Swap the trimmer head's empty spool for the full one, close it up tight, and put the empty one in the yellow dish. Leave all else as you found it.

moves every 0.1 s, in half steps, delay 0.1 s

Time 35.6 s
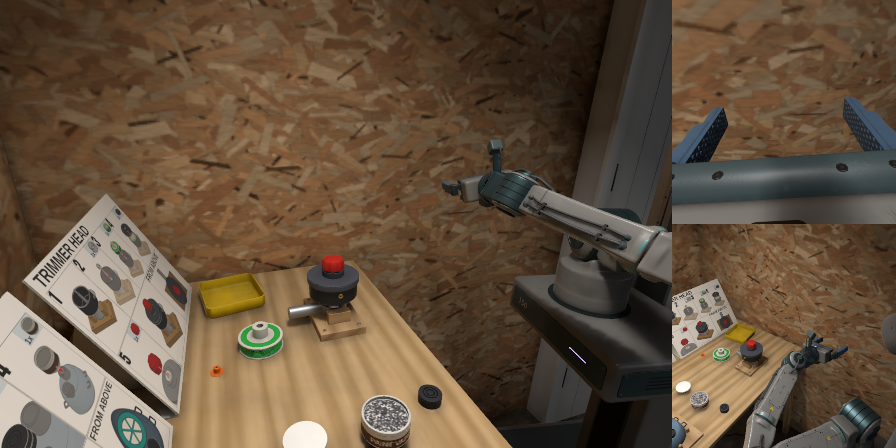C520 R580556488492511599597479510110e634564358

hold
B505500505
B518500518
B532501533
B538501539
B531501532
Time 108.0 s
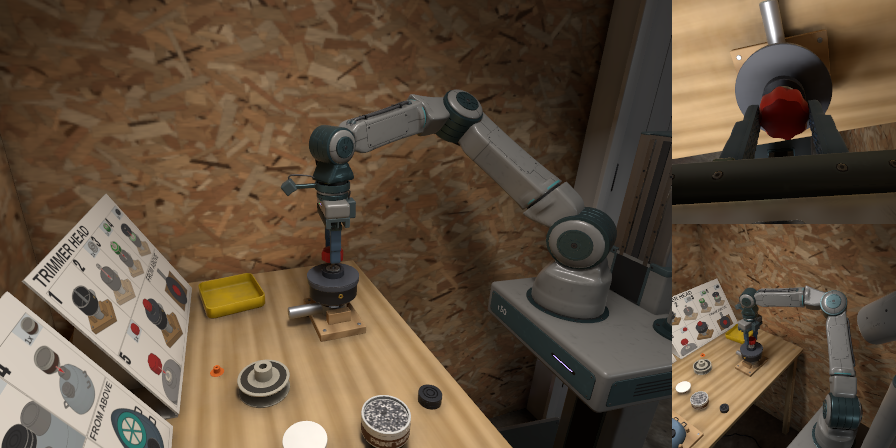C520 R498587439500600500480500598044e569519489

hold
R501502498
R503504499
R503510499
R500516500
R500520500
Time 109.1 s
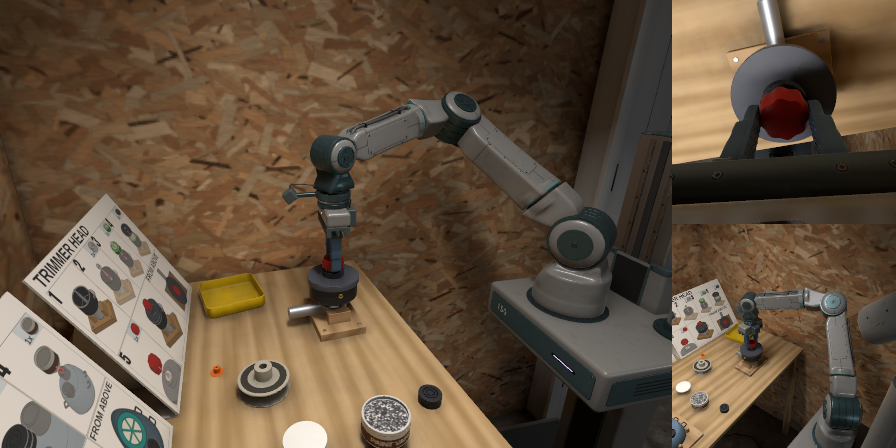C520 R498591440500600501480499598044e569520490

R500502500500564500500
R500502500500592500500e508476478
R500502500500608500500
R500502500502618501500
R500502500502620501500e511472466
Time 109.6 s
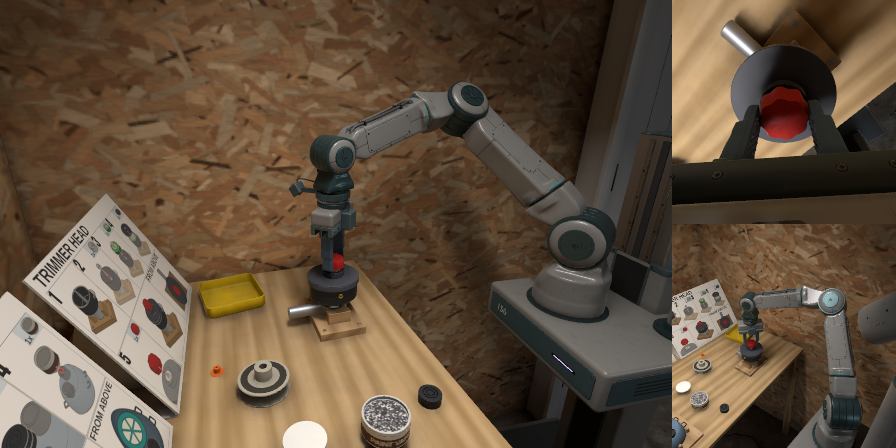C520 R498591439500600500550500587044e571515485

R500502500500620500500
R500502500501620498500
R502502501501620498500
R502502501503620499500
R502502501503618499500e506482468
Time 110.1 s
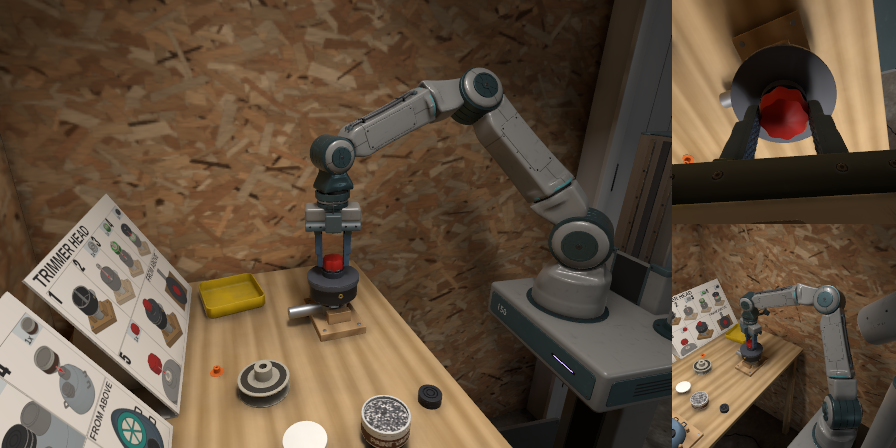C520 R498591439500600500600500494044e574508476

R502502501501618498500
R502502501501620498500
R502502501501620498500
R503502499501620498500
R503502499501620498500e504490472
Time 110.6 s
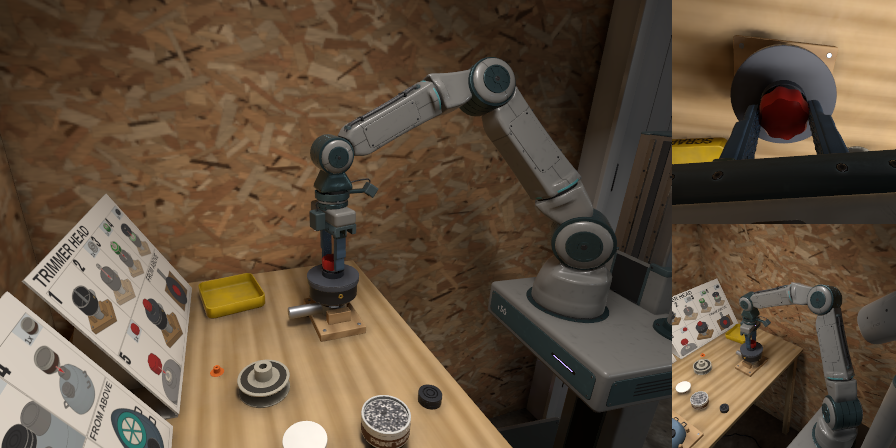C520 R498591439500600499539499408044e576503466

R503502499501620498500
R503502499501618498500
R503502499503618499500
R503502499503620499500
R501502498501620498500e503496475
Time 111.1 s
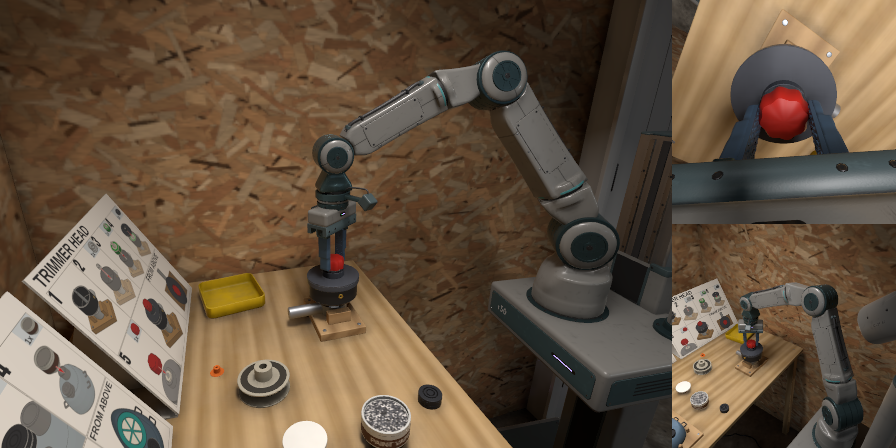C520 R498591439499600499436499424044e578500458

R501500498501620498500
R501500498501618498500
R501500498501618498500
R500500500501620498500
R500500500501620498500e498500478
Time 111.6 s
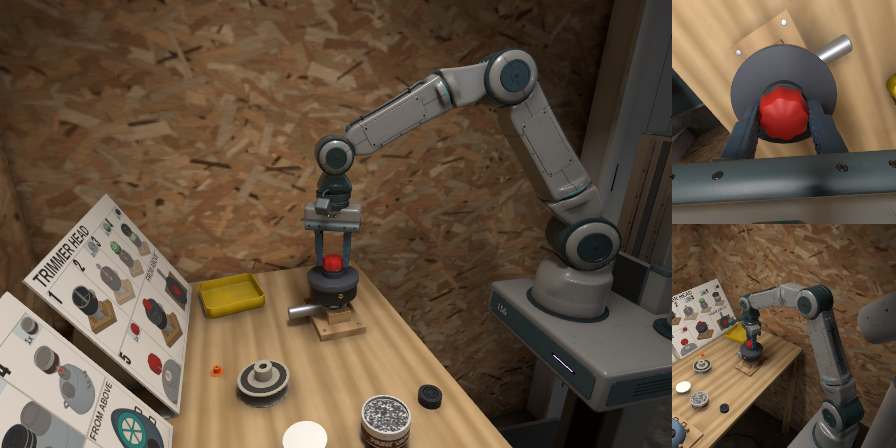C520 R498591439498600500403499523044e579499451

R500500500501620498500
R500500500501616498500
R500500500500596500500
R498500499500572500500
R498500499500540500500
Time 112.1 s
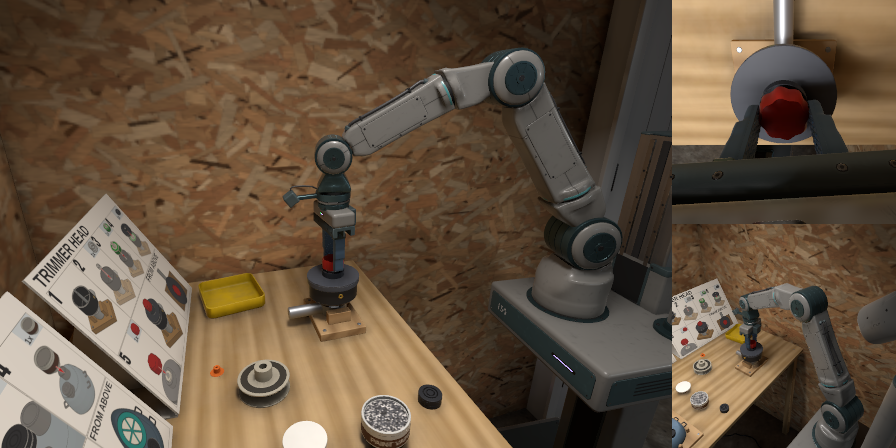C520 R498591439499600500466500594044e579498444

hold
hold
R498500499500498500514
hold
R500500500
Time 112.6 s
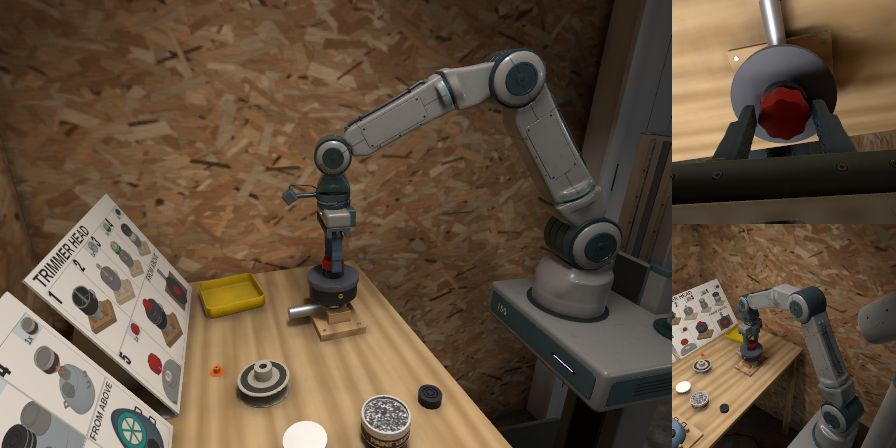C520 R498591439500600500477500597058e579498443

hold
R500500500500494500500
R500500500500470500500
R500500500500440500500e499500519
R500500500500410500500
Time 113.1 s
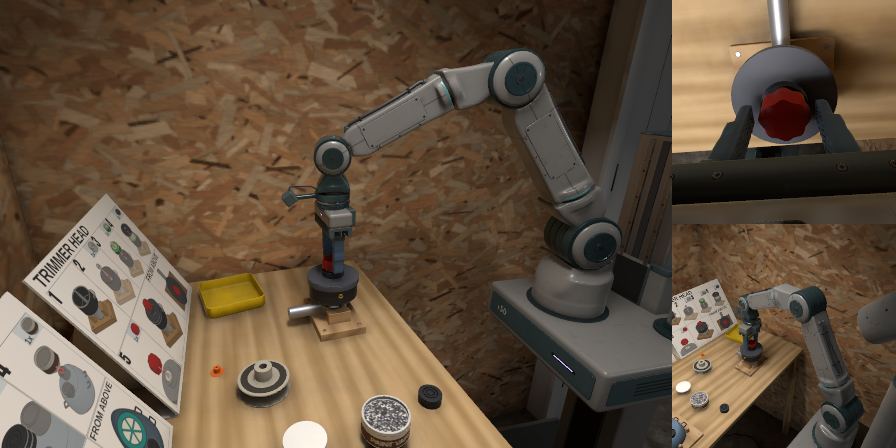C520 R498591439500600500462500593058e579499443

R499500502500390500500
R500500500498382499500
R502500501498380499500
R500500500498380499500
R501500498498380499500e496504533
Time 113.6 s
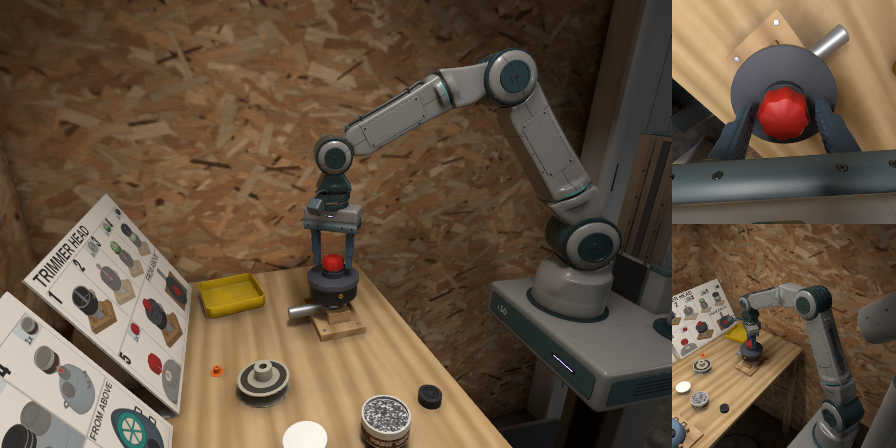C520 R498591439499600500401499516058e579499450

R501500498498380499500
R501500503498380499500
R500500500498380499500
R500500500498380499500
R500500500498380499500e494510534
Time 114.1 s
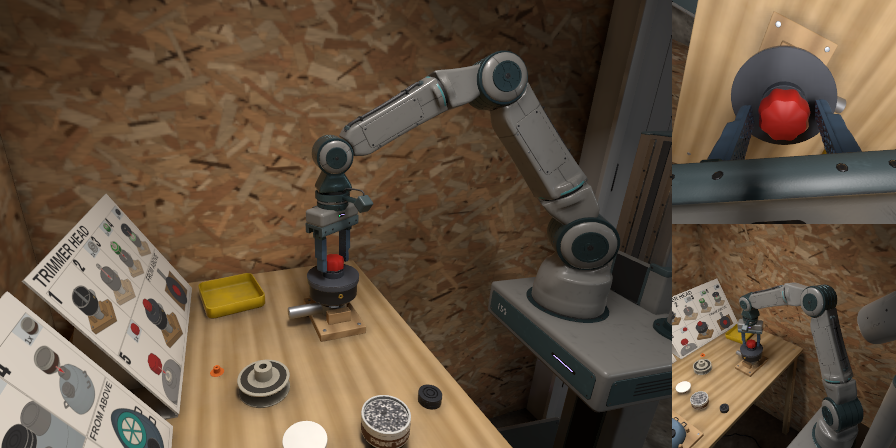C520 R498591439500600499442500418058e577500457

R500500500499380502500
R500500500499380502500
R501500498498380499500
R500500500498380499500e491516535
R499500502500380500500
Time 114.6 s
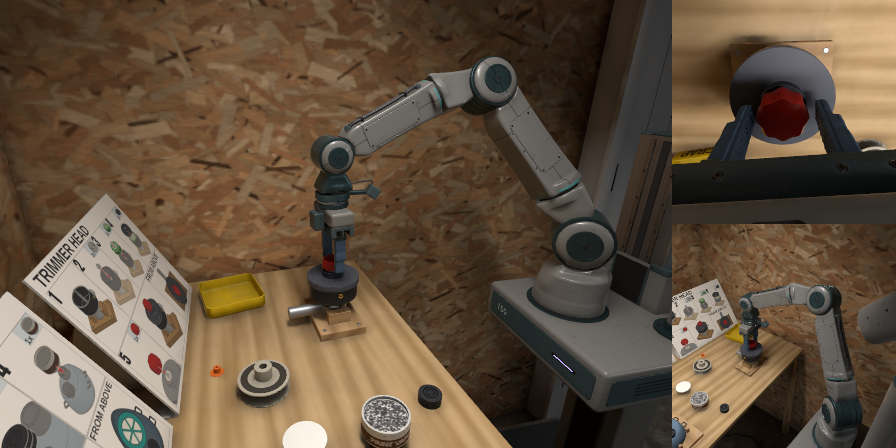C520 R498591439501600499548499412058e576502465

R502500501500380500500
R501500498500384500500e491518535
R500500500500402500500
R499500502500428500500
R500500500500462500500
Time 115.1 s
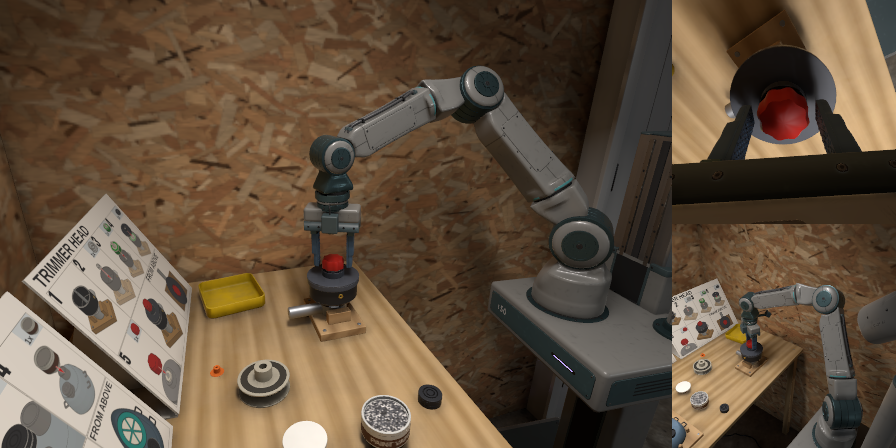C520 R498591440501600501600500492058e574507474

R500500500500488500460
R500500500498498499460
R500500500498500499460
R500500500500500500490
R502500501500506500490
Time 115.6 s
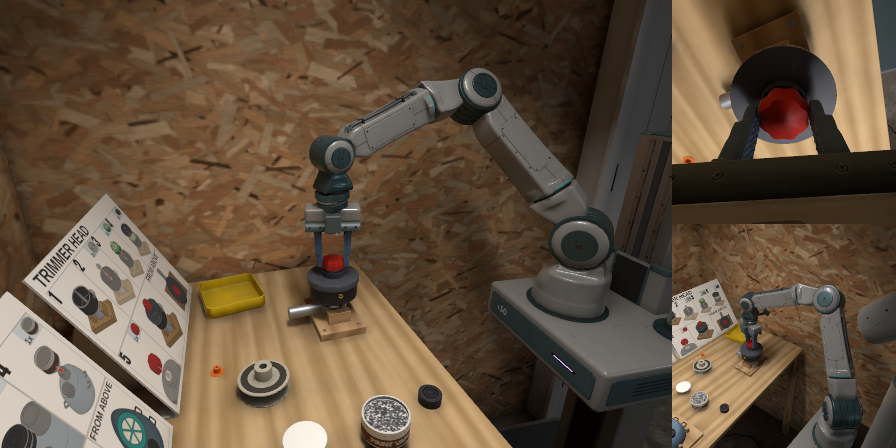C520 R498591439500600500600500504046e574508476

R502500501500532500490
R503500499500562500500
R503500499500590500500
R501500498501610498500e507486471
R501500498503620499500
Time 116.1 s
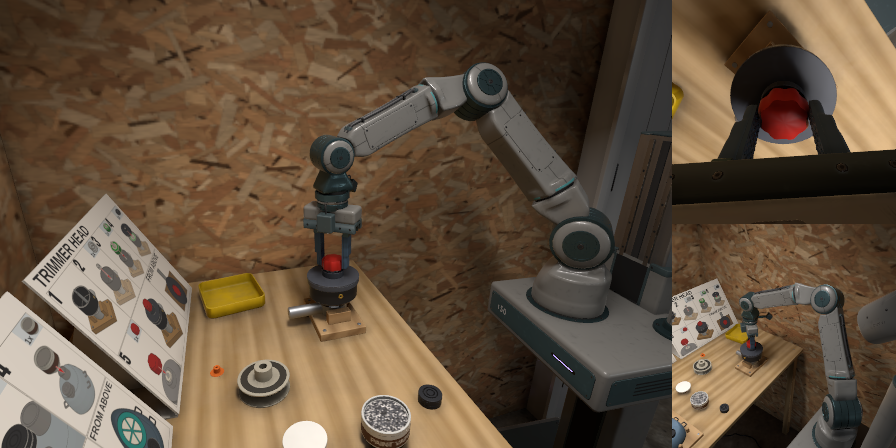C520 R498591439500600500589500454046e575505472

R501500498503622499500
R500500500502620501500
R500500500502620501500e506488472
R500500500502620501500
R500500500503620499500
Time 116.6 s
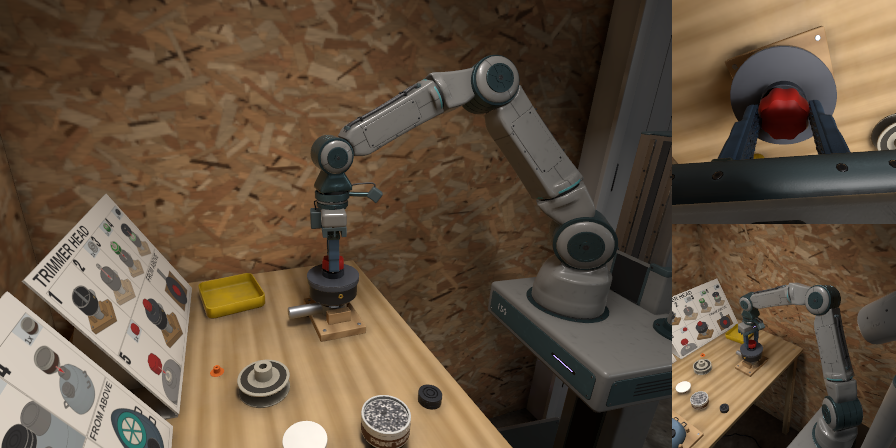C520 R498591439500600499498499400045e576502463

R500500500503620499500
R500500500503620499500
R500500500503620499500e504494474
R500500500503620499500
R500500500503620499500
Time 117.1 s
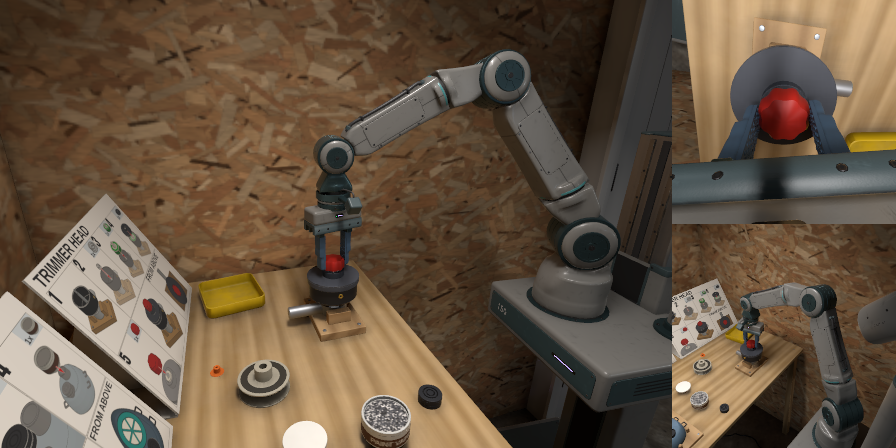C520 R498591439499600499410498457045e578499456

R500498500503620497500
R500498500501620498500
R500498500501620498500e500500478
R500498500501620498500
R500498500501618498500
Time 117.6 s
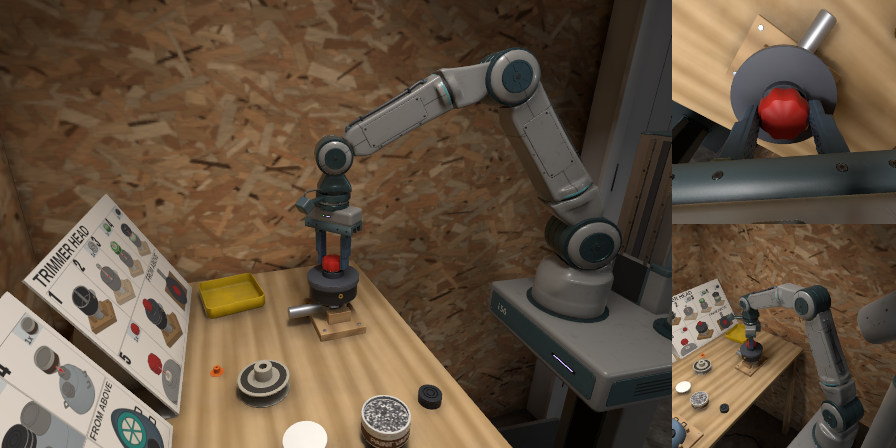C520 R498591439499600500422499562045e579498448

R500498500500598500500
R500498500500572500500
R500498500500540500500
hold
hold
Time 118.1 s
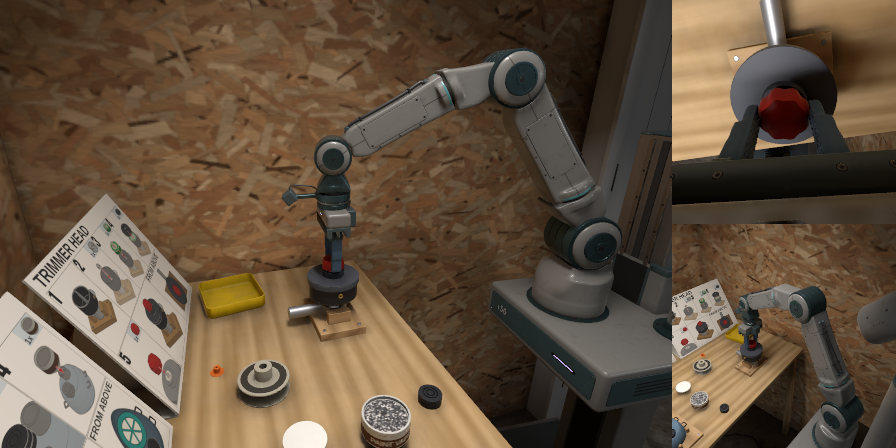C520 R498591439499600500477500597045e579498443

hold
hold
hold
R500496500
hold
hold
R500496500500500500512
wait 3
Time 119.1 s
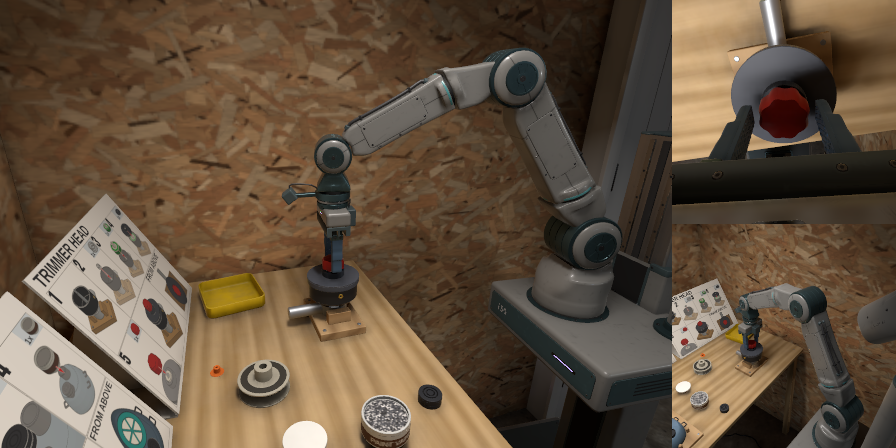C520 R498591439499600500477500597057e579498443

R500502500500484500500
R500500500500454500500
R500500500500422500500
R500500500500398500500e498502527
R500500500498386499500
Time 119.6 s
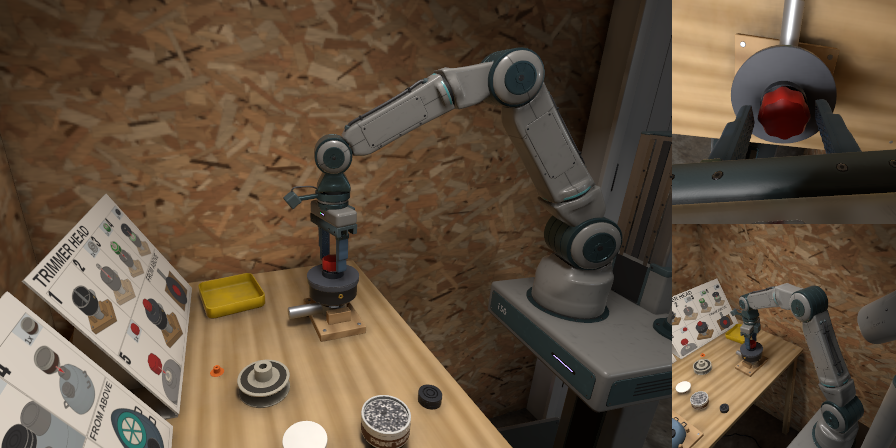C520 R498591439499600500440499580057e579498444

R502500501498382499500
R500500500498380499500
R501500498500378500500
R500500500500380500500e495504530
R500500500498380499500
